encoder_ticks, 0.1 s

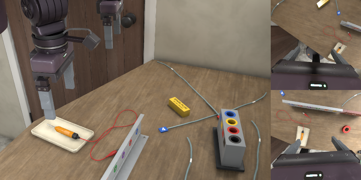R joints -38 134 40 111 -70 28 144, 459 -278 226, 0 0 -100, 0 -100 0, 110. L joints 123 15 -115 88 -76 32 161, 510 51 243, 0 0 -100, 0 -100 0, 110. Torso joints 765. Base. Camera 698 -773 578, -12 84 -53, 99 14 0
1621,3571,2499,3309,1246,2370,3687,110,3444,2219,742,3054,1189,2409,3875,110,765,0,0,2048

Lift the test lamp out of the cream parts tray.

1623,3570,2501,3314,1245,2369,3691,110,3445,2225,743,3061,1189,2407,3877,110,765,9,-17,2063
